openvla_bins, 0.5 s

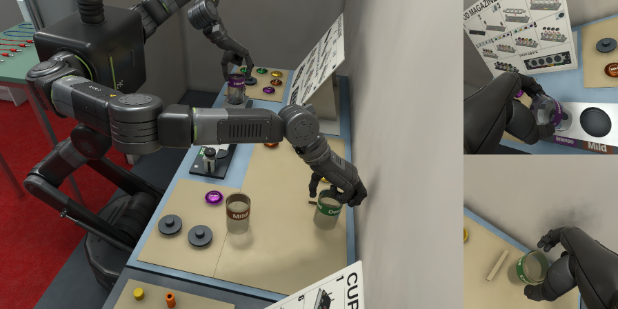R 233 96 762, 0 76 65, 97 15 -18, 70, tips 15 4 124, 24 89 126, 7 90 125, -10 41 66, -21 39 59. L 15 -258 1095, -2 84 54, -96 14 -24, 48, tips 15 -15 124, 23 -78 125, 6 -79 125, -10 -43 56, -22 -42 51. Base. Camera 660, 0 -76 -65

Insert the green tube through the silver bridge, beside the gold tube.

128 132 131 128 128 128 187 128 128 128 128 128 128 128 128 128 128 128 128 128 128 128 128 131 135 131 128 128 90 128 128 128 128 128 128 128 128 128 128 128 128 128 128 128 128 128 128
